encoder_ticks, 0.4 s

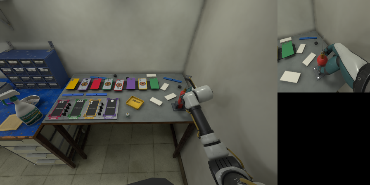R joints 17 29 94 9 -66 75, 567 -439 135, 47 28 -83, 50 -86 -1, 43, tips 15 17 125, 23 75 125, 6 76 125, -10 42 64, -22 40 57. Torso joints 375. Base. Head -13 42. Camera 82 -24 682, 71 -16 -69, -22 -98 0
2236,2383,3122,2153,1301,2898,43,15,17,125,23,75,125,6,76,125,-10,42,64,-22,40,57,375,0,0,2048,1903,2526

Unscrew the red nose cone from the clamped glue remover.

2376,2174,2947,1680,1085,3287,43,15,17,124,23,75,125,6,76,125,-10,40,66,-21,39,60,375,0,0,2048,1904,2526
